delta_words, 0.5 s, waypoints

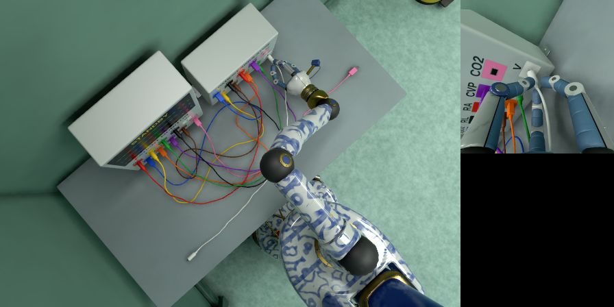R 165 1224 412, -63 30 71, 20 95 -23, 12, tips 0 -13 147, 12 7 147, -13 7 147. Base. Camera 1274, 0 100 8, 100 0 0

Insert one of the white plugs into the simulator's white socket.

R up 2 away 2 tipaway 0 close 8t500501500i491495499m502499500 B500500500
